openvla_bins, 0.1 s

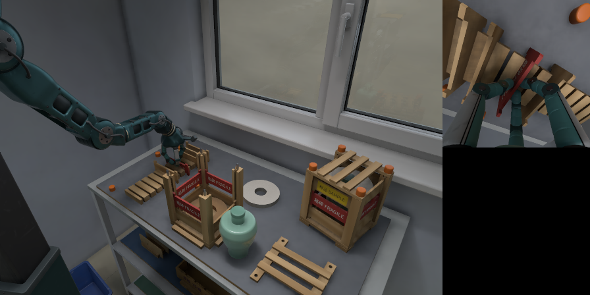R -195 60 1261, 3 85 53, -63 43 -65, 13, tips 0 -14 153, 13 8 153, -13 8 153. Base. Camera 775, -4 -85 -53

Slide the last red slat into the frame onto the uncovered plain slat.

128 128 128 128 128 128 6 128 129 127 126 127 127 130 127 127 128 128 128
